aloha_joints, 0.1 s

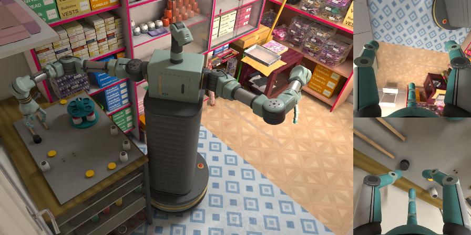R joints 65 90 -60 68 127 -116 -39, 321 -711 168, 0 1 -100, 55 83 1, 50, tips 0 -33 146, 29 16 146, -29 16 146. L joints 101 41 71 115 37 119 71, 49 607 245, 0 0 -100, 0 -100 0, 142, tips 0 82 147, 71 -41 147, -71 -41 147. Torso joints 358. Base. Camera 1243 195 1270, -70 -11 -70, -17 98 3
[1.767, 0.713, 1.241, 2.007, 0.642, 2.082, 1.248, 1.00, 0.000, 0.082, 0.147, 0.071, -0.041, 0.147, -0.071, -0.041, 0.147, 1.141, 1.566, -1.055, 1.189, 2.220, -2.026, -0.686, 0.35, 0.000, -0.033, 0.146, 0.029, 0.016, 0.146, -0.029, 0.016, 0.146, 0.358, 0.000, 0.000, 0.000]

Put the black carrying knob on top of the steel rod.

[1.767, 0.714, 1.241, 2.007, 0.643, 2.082, 1.247, 1.00, 0.000, 0.082, 0.147, 0.071, -0.041, 0.147, -0.071, -0.041, 0.147, 1.057, 1.502, -1.100, 1.040, 2.142, -1.830, -1.086, 0.35, 0.000, -0.033, 0.146, 0.029, 0.017, 0.146, -0.028, 0.017, 0.146, 0.358, 0.000, 0.000, 0.000]
